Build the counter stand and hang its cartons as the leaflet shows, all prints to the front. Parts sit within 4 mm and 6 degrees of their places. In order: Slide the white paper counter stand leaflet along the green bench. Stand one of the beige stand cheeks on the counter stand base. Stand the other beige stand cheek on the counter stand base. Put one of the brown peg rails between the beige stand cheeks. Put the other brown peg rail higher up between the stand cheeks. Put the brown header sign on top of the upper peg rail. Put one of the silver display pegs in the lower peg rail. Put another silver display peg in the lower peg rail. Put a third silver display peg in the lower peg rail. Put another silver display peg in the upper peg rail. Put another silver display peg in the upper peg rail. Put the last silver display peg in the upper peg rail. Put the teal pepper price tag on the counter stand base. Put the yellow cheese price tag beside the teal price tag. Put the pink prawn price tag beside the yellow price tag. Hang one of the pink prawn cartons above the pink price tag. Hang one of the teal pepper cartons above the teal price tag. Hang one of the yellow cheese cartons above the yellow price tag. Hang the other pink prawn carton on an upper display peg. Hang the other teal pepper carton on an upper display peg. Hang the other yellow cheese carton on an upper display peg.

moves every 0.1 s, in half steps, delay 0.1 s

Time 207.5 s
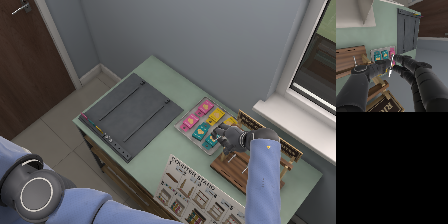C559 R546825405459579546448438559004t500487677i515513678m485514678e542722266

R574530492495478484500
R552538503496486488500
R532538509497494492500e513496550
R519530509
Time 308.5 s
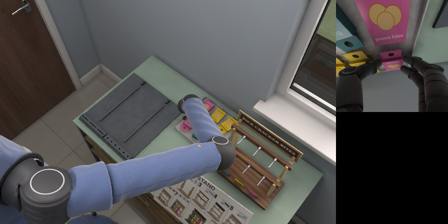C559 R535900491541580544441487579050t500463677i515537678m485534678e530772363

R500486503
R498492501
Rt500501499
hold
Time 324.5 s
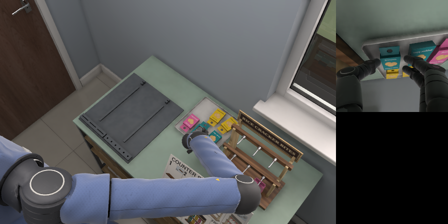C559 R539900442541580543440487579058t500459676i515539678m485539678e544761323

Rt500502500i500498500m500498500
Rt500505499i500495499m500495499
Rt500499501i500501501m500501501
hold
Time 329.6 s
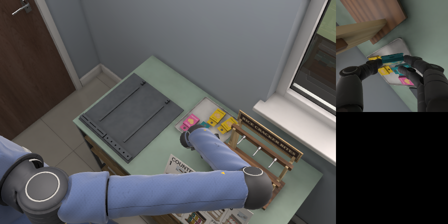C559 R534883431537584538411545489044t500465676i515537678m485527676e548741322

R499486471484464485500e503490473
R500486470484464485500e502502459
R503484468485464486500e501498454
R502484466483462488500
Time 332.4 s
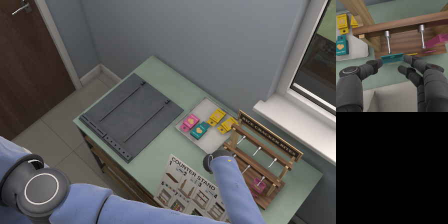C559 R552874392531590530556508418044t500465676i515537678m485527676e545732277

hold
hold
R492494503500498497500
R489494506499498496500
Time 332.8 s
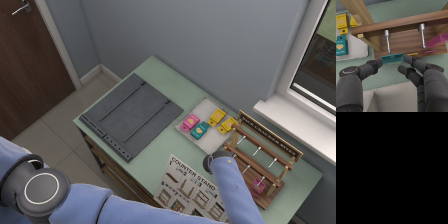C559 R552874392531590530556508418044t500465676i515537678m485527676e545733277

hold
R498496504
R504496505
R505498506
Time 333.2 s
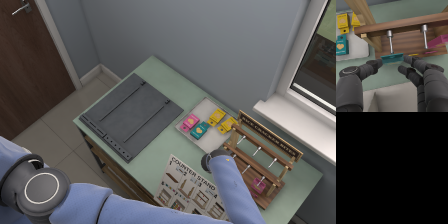C559 R551874393532590530557507418044t500465676i515537678m485527676e545733278

R505498506
R505498506499500498500
R505496506
R505496506
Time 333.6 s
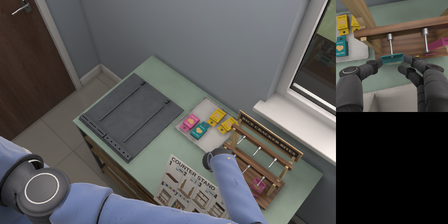C559 R552874395532590530557506418044t500465676i515537678m485527676e546733280

R506496508
R508496511
R510496513
R510496513
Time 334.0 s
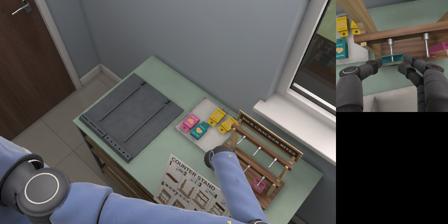C559 R555874397532590530557506418044t500465676i515537678m485527676e546733282

R505498506
R498502501
hold
hold
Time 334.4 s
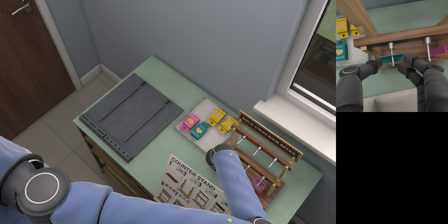C559 R556875398532590530557506418044t500465676i515537678m485527676e546734283

hold
Rt500504500i500494499
Rt500501500i500499500
Rt500499500i500501500m500502500
Rt500497500i500503500m500503500
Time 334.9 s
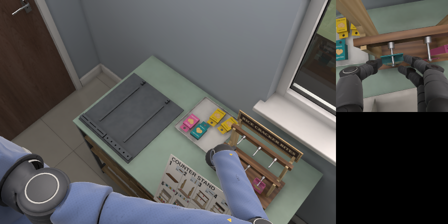C559 R556875398532590530557506418045t500465676i515538679m485527676e546734283

Rt500496500i500504500m500505500
Rt500495500i500505500m500510501
Ri500501500m500510501
hold
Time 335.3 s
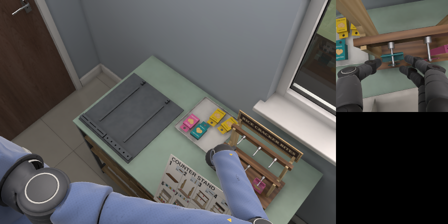C559 R556875398532590530557506418054t500461676i515542679m485532677e546734283

Ri500498499
Rm500502500
R495494496m500502501
R487486490
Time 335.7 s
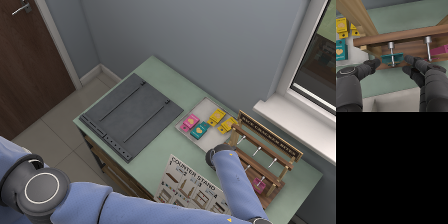C559 R556875398532590530557506418059t500459676i515541678m485539677e546734283

R482480483
R481480481
R485484486
hold
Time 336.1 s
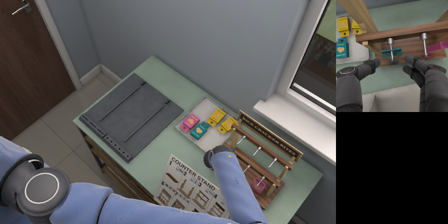C559 R553872395532590530557506418060t500459676i515540678m485541678e545733280

hold
hold
hold
hold
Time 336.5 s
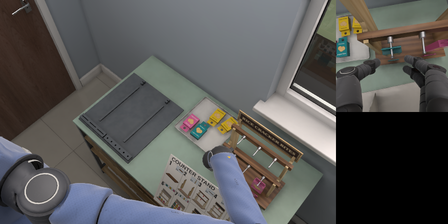C559 R553871395532590530557506418060t500459676i515540678m485541678e545733279

hold
hold
hold
hold
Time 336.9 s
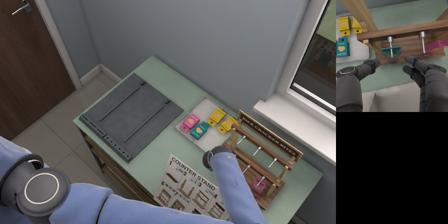C559 R553871394532590530557506418060t500459676i515540678m485541678e545733279

hold
R491476494t500501500i500499500m500498500
R484454492500502500500t500508499i500495500m500494499
R472436509504510502500t500502500i500499500m500498500
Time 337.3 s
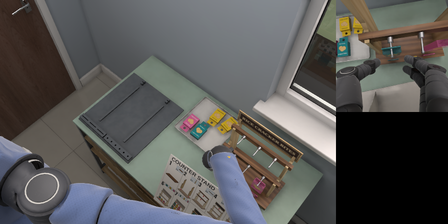C559 R552868394532590530557506418058t500459676i515540678m485540678e545732278

R459430533508520507500t500508499i500493499m500493499e506482518
R456446558510530510500t500498500i500499500m500499500e515486554
R459466575513538510500e516494583
R469484575513540510500t500496501
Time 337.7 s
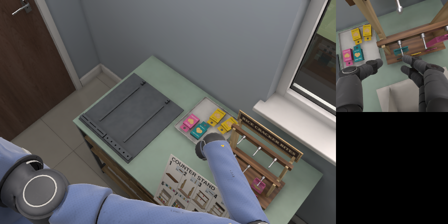C559 R544857402533589531543515411049t500464676i515536677m485535678e546729281

R480488567516540511500t500499501
R487492557516540511500m500501500
R491494552516540511500
R494494552516540511500
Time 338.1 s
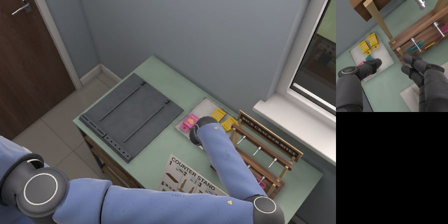C559 R541855416534589531513528405052t500462677i515537678m485536678e548730296

R500498550517540510500
R502502546518540511500
R503504540517538512500e499510533
R505504536517538512500e499512528
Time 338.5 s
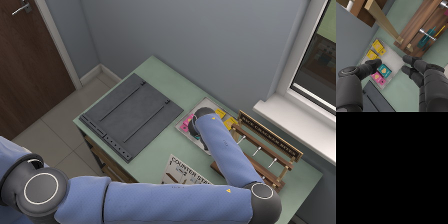C559 R542856426536588532483540410052t500462677i515537678m485537678e549732307

R503506535518538511500e499514523
R505510531520538513500
R507512527520538513500
R511514524520538513500
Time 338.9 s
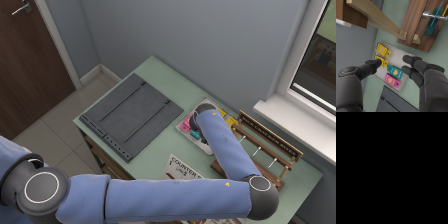C559 R544858433537587533455548424052t500462677i515537678m485537678e549735312

R509514523520538513500
R511514522520536513500
R510516520520536513500
R510516520520538513500e497520510
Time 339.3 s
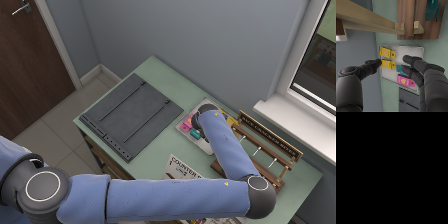C559 R547862438537586535432551447052t500462677i515537678m485537678e548739314

R509518518518538514500e499520508
R509516523520536513500e498522507
R511516522520536513500e496524508
R510516520520538513500e496526508
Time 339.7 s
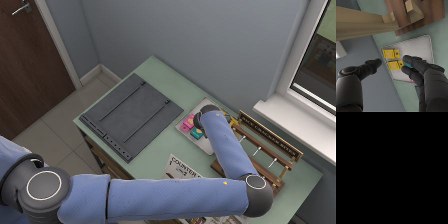C559 R550866443539585536416549475052t500462677i515537678m485537678e548744317

R510516520520538513500e496526508
R510516520520536513500e494526509
R511516522520536513500e496524508
R508516521520538513500
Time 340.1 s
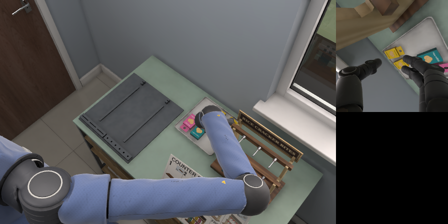C559 R553870447540583538409541506052t500462677i515537678m485537678e547748319

R508514521520538513500
R510516520520538513500
R513516520520538513500
R510518520520536513500
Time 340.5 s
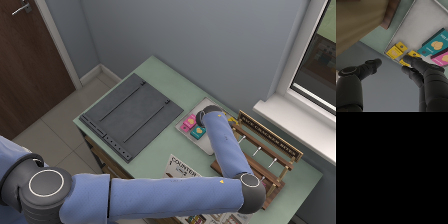C559 R556875452543582538412529537052t500462677i515537678m485537678e546754322

R509516523520536513500
R508516521520536513500
R511514522520538513500e490528517
R510516520520538513500e490526520
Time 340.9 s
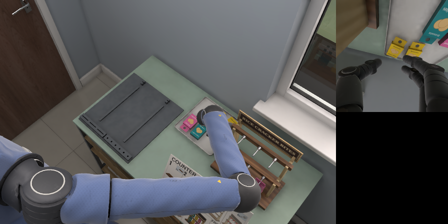C559 R559879457545581537423514563052t500462677i515537678m485537678e544761325

R511516522520538513500
R510516520520538513500
R508518521520536513500
R508538517516530511500
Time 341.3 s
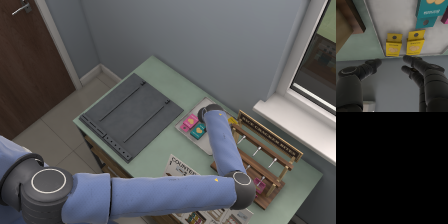C559 R562883461547581536443496582052t500462677i515537678m485537678e541767329

R505554514512522509500
R500556507508512504500e484532519
R498542501
R497522500
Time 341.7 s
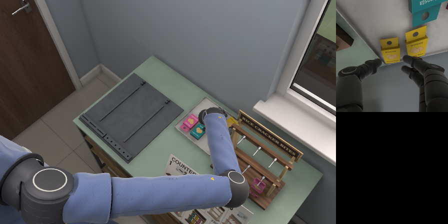C559 R563894464548580535456487589052t500462677i515537678m485537678e538774332

hold
hold
R498496497500500500500
hold
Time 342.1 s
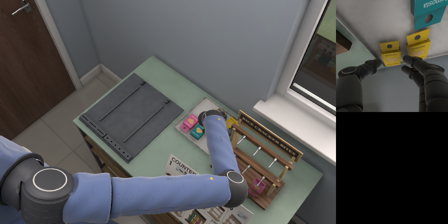C559 R563896464548580536456487589052t500462677i515537678m485537678e537776333

R498506497
R498514497
R498518497
R499516498
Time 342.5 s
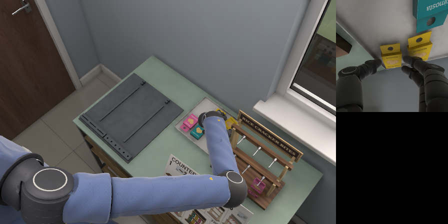C559 R563899463548580536456487589052t500462677i515537678m485537678e537776333

R498514497
R498512497
hold
Rt500499500
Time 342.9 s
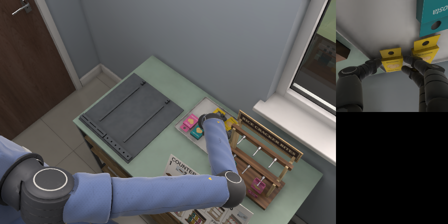C559 R563902463548580536456487589052t500463677i515537678m485537678e536778333

hold
hold
Rt500501500
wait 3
R497478500t500503500i500497500m500498500
R496456498499498498500t500506498i500494499m500495499
R495430494495492496500t500508498i500492499m500494499e517464490
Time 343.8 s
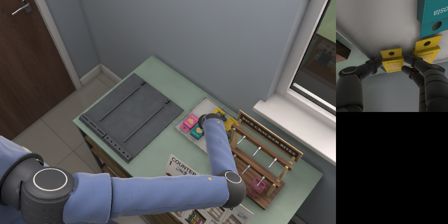C559 R563901463548580536456487589051t500464677i515538678m485536678e536778333

R489422486490482493500m500495499
R484428482486472491500t500507499i500490499m500496500
R481446474482466489500t500507499i500490498
R481452474480464487500i500489498m500498500
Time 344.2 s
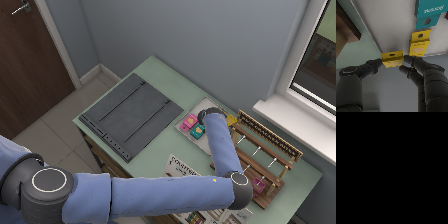C559 R562887460547580536445495583046t500466676i515538678m485530677e541769328

R484454475480464487500t500508499m500498500
R481454474480464487500
R481454474480464487500e514456485
R481454474480464487500e512458486
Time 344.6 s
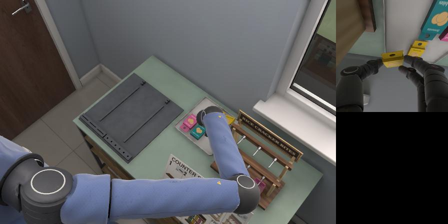C559 R558878455545581537425511566044t500467677i515538678m485528677e544761323

R484452475479464485500
R483454473479462485500
R481454474480464487500
R483456473480464487500
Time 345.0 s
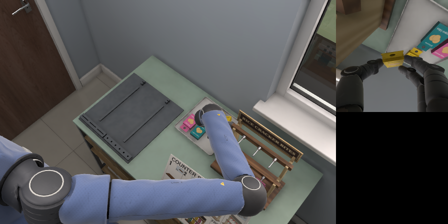C559 R554869449543582537413528540043t500467677i515538678m485527677e546753319

R481454474480464487500t500508498i500487498m500498500
R483454473480464487500
R479452475480464487500t500507498i500489498m500499500
R479454475480464487500t500506498i500490498m500501500
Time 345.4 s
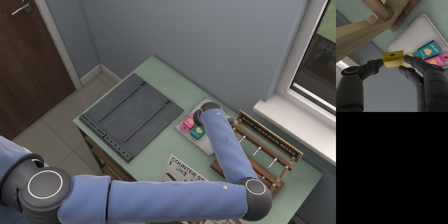C559 R551860444541583537409540512042t500468677i515538678m485526677e548746314

R482454476480464487500e505466486
R483456473480464487500t500506499
R481454474480464487500t500508499i500487498
R483454473479464485500t500509498m500499499
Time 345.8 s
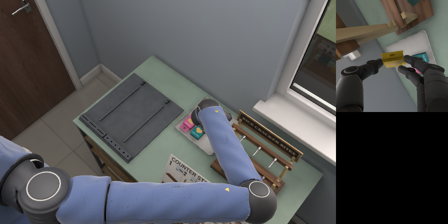C559 R547851439540584536414548482043t500467677i515538678m485527677e549739311

R483454473479464485500m500499500
R483456470480464487500t500508498i500488498
R488460467480466487500t500507498
R495464459480464487500i500489498
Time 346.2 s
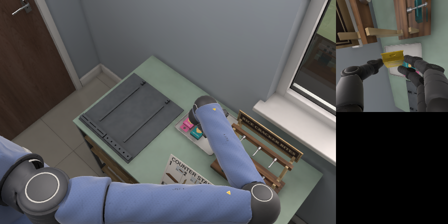C559 R544842432539586534428551453043t500467677i515538679m485526677e549734307

R500468453482464489500m500501500
R507472445482464489500t500506499
R510478440482464489500e495484436
R517482432483462488500e490482423
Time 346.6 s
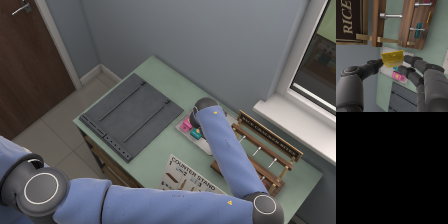C559 R544836423537587533449549429043t500467677i515538679m485527677e549730297

R521484427483462488500t500507498i500488497
R528490420483462488500
R532492416484462489500
R535500412483462490500t500508498i500488498
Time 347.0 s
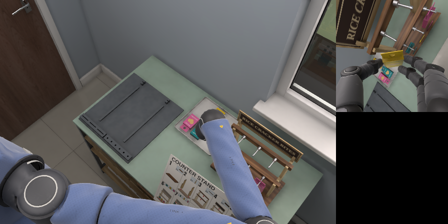C559 R549833407537587532475542413044t500466677i515538678m485527677e546727280

R534502415484462489500t500509498i500487498m500499500
R533508421484462489500e469494411
R530516426484462489500
R526530434484462489500i500488498
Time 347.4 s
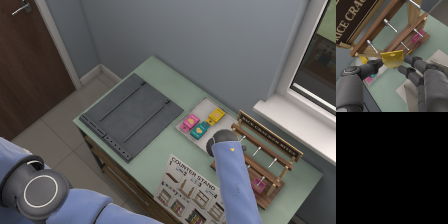C559 R556835389535589531504532405043t500467677i515538679m485527677e540727260

R519544441484462489500
R515562456486460488500
R509580471486460488500t500507498i500489498m500501500
R503594483486462488500
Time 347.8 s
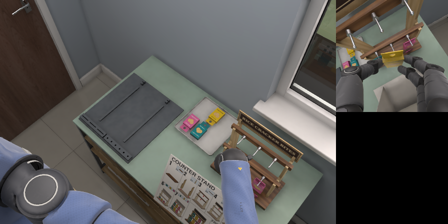C559 R561844377533590530533519407043t500467677i515538679m485526677e535728250

R500598493487466490500t500506499
R502586499491476494500t500507499i500488498
R505566506495486496500
R506548508
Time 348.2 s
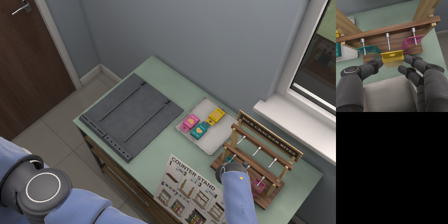C559 R563865375532590529554507416044t500466677i515538679m485527677e538731256

R503534510502498499500
R503514508
Rt500507498i500489498
R497496500t500506498i500490498
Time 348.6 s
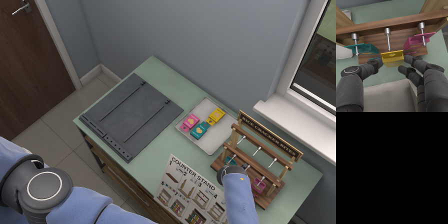C559 R565873377532590529557506418044t500466677i515538679m485527677e539733260

hold
Ri500489498
R496498505t500508498i500487497m500499500
R496498511502500499500t500509498e505498516
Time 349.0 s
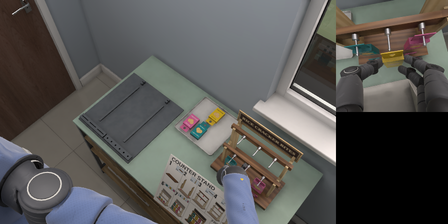C559 R565873377532590529557507418044t500466677i515538679m485527677e539733260

R498498511
R503496508
R504498505i500488498
R505498506
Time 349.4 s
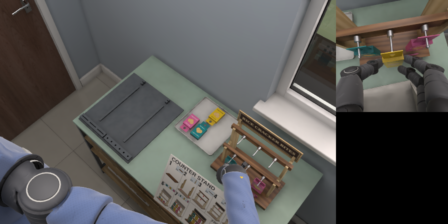C559 R565873379532590530557507418043t500466677i515538678m485526677e540733262

R505498506
R503498508
R503498508t500507499i500489498
R503496508
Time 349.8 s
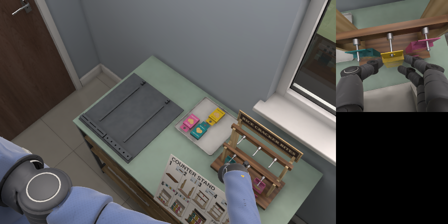C559 R566874380532590530557507418043t500467677i515538679m485526677e541733264

R502498503m500501500
R500502500
Rt500506498
R497498500i500490498m500501500
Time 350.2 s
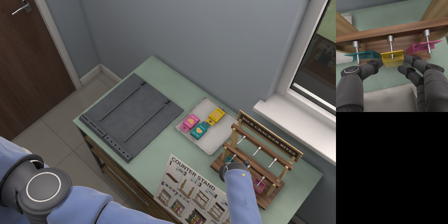C559 R567874381532590530557507418043t500466677i515538679m485527677e541734265

hold
Rt500507498i500488497
Rt500506499i500490498m500499500
Rt500502500i500497500
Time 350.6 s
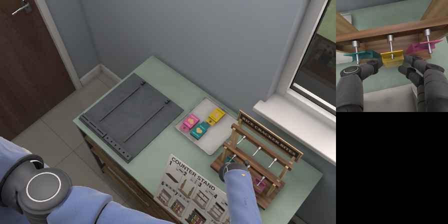C559 R567875381532590530557507418044t500466677i515538678m485528677e541734265

Rt500499500i500501500m500501500
Rt500498500i500503500m500503500
Rt500497500i500503500m500505500
Rt500496500i500504500m500505500
